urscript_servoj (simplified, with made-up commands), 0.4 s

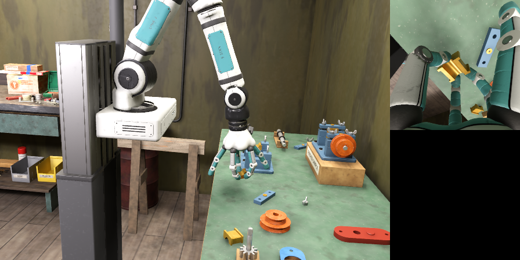R joints 6 19 140 0 14 72, 423 -39 70, 13 -1 -99, 21 -98 4, 33, tips 0 -24 146, 94 -30 143, 13 21 145, -13 21 146, -94 -30 143. Torso joints 755. Base. Camera 383 -1161 528, -10 96 -28, 99 11 4
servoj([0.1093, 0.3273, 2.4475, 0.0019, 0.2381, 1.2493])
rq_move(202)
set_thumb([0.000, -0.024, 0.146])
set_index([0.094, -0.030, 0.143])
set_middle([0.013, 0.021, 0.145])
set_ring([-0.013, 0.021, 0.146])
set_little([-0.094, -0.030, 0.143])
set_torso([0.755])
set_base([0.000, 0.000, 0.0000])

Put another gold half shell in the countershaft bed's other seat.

servoj([-0.1537, 0.1927, 2.4202, 0.0006, 0.2996, 1.6147])
rq_move(225)
set_thumb([0.000, -0.005, 0.136])
set_index([0.092, -0.031, 0.144])
set_middle([0.010, 0.006, 0.139])
set_ring([-0.009, 0.004, 0.139])
set_little([-0.092, -0.030, 0.144])
set_base([0.000, 0.000, 0.0002])
